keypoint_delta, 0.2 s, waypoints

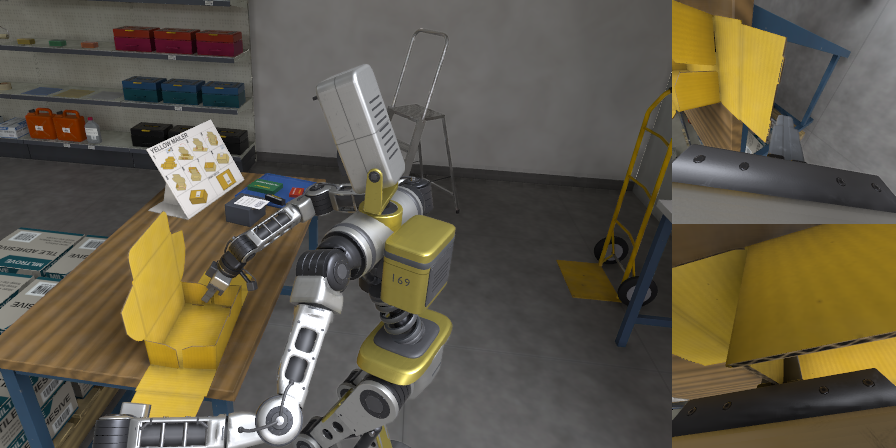R -353 890 1183, -56 83 5, -8 0 -100, 2. L -389 913 732, -8 76 64, -7 64 -77, 0. Base. Camera 1723, 1 48 88, 100 -3 0

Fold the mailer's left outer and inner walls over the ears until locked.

R501510501499500495500500504 L498540495503487516502484513 B500500500
